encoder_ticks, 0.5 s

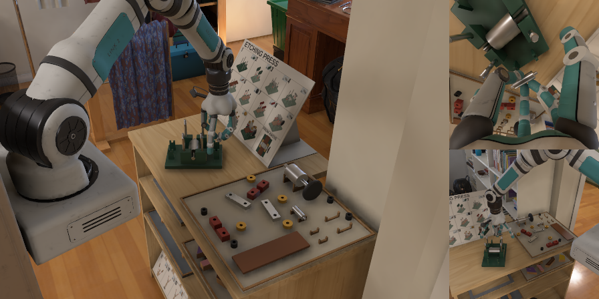R joints -23 55 82 -1 43 63, 631 235 98, 0 -1 -100, 77 -64 1, 14, tips 0 -14 147, 89 -29 145, 9 14 144, -8 13 146, -89 -29 145. Torso joints 742. Base. Camera -127 -704 842, 53 64 -55, 77 -64 -1
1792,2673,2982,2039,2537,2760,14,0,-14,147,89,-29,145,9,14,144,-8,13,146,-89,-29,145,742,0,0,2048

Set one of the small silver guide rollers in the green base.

1780,2719,2946,2050,2525,2767,0,0,-7,143,90,-29,145,8,12,144,-5,6,143,-89,-29,145,742,0,0,2048
